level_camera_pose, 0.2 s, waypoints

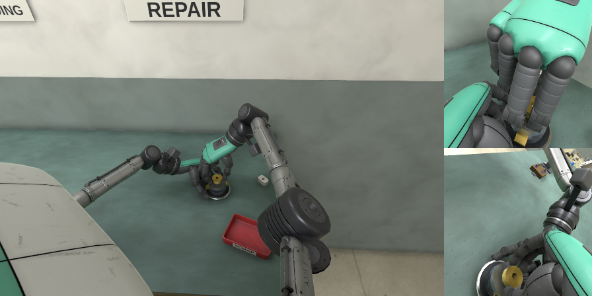R -29 622 575, 0 100 0, -99 0 -16, 27, tips 15 24 125, 24 68 126, 7 65 126, -9 40 63, -21 40 57. L -38 673 580, 57 71 -42, -59 0 -81, 47, tips 16 -6 124, 16 -91 126, 6 -45 63, -10 -43 56, -22 -42 51. Base. Camera 687, -1 66 75, 100 2 0
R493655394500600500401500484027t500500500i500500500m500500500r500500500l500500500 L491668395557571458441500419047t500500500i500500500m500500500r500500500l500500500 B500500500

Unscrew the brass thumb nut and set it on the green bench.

R493656394501600500400501503031t501498500i500503500m500503500 L491668395557571458441500419032t502473497i501527499m500500501r500501500
